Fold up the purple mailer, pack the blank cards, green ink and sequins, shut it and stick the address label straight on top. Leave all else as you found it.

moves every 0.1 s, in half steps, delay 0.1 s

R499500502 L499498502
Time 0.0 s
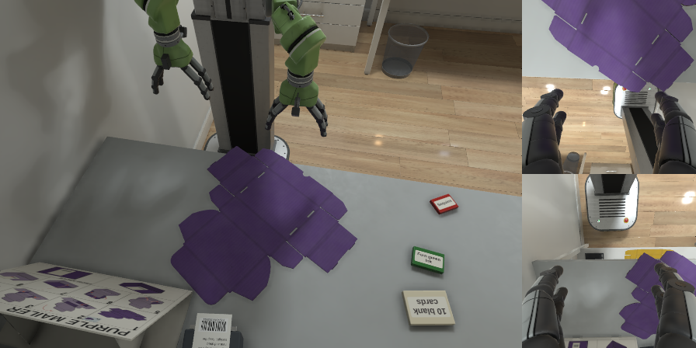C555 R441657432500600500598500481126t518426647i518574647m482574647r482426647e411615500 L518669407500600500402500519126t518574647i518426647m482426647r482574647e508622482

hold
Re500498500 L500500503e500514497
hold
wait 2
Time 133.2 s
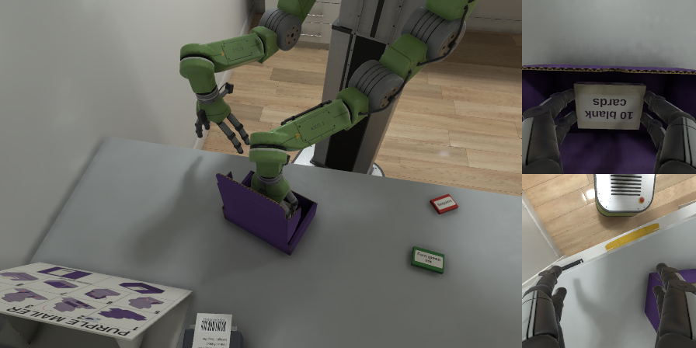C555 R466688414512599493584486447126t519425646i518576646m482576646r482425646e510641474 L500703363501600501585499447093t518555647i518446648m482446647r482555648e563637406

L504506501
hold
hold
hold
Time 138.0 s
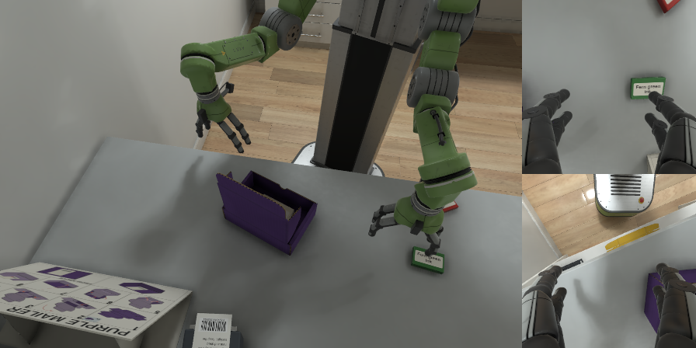C555 R466688414512599493584486447126t519425646i518576646m482576646r482425646e509641474 L580689334499600500592501462113t518564646i518435647m482435647r482565647e598642407

L597514469498484499500t500493501i500510502m500511502r500490502
L575510476498488499500t500498501i500503501m500503501r500497501
L535502489t500494501i500509501m500509501r500491501
Lt500503499i500496498m500495498r500504498
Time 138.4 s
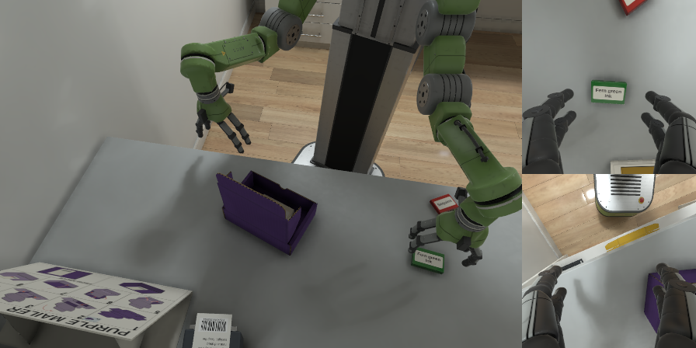C555 R466688413512599493584486447126t519425646i518576646m482576646r482425646e509641474 L601693327500600500596500473103t518560648i518441648m482441648r482559648e604642403

hold
Lm500494499r500506499
L500498503500500500500
L500502503t500497500i500502500m500502500r500498500
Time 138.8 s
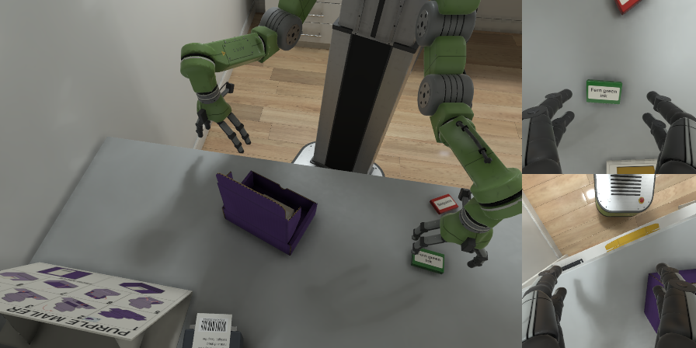C555 R466688414512599493584486447126t519425646i518576646m482576646r482425646e509641474 L601692327500600500596500473108t518562647i518438647m482438647r482562647e604642403

L495518504500504500500t500497500
L489536505500508500500t500495500i500503500m500502500r500498500
L488544503500508500500t500499500m500501500r500499500
L490544503t500496501i500508501m500507501r500493501
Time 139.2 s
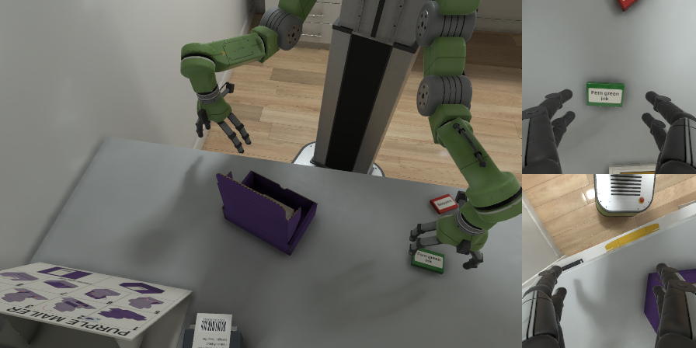C555 R466688414512599493584486447126t519425646i518576646m482576646r482425646e509641474 L600697327500600500595500470103t518559646i518440646m482440647r482560647e604644404

L495544504499502502500t500501500i500503500m500502500r500498500
L498540503t500497500i500503500m500504500r500496500
L500524503
Lt500497500i500506500m500505500r500494500
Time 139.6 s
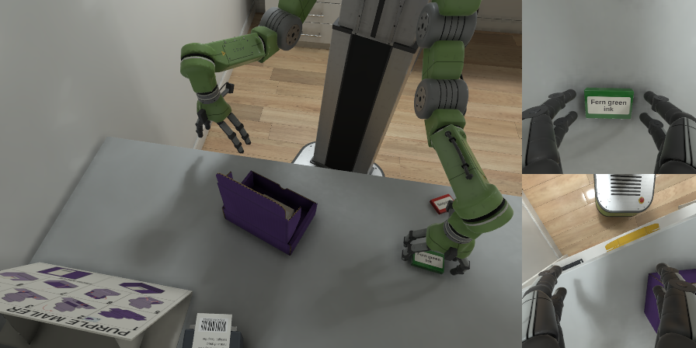C555 R466688414512599493584486447126t519425646i518576646m482576646r482425646e509641474 L598707327500600501595501468097t518558647i518445647m482443647r482556647e603646404

L500498503498500499500t500492501i500516501m500514501r500486501
L500498503t500498500i500502500m500503500r500498500
Lt500498500i500498500r500501500
Lm500496499r500504499
